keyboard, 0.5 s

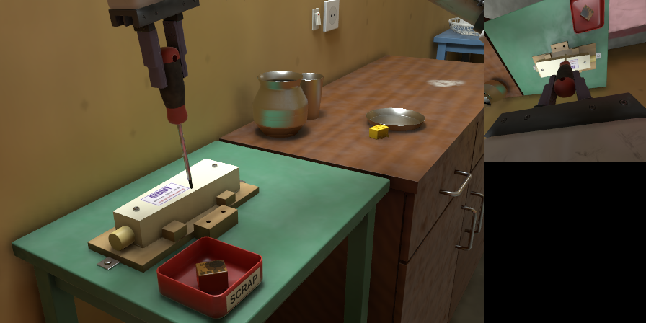R -100 153 667, 9 99 7, -56 11 -82, 31. Base. Camera 1179, -1 39 92, 100 3 0

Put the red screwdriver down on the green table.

> d50 f6 w11 k1 q51 l8 x9
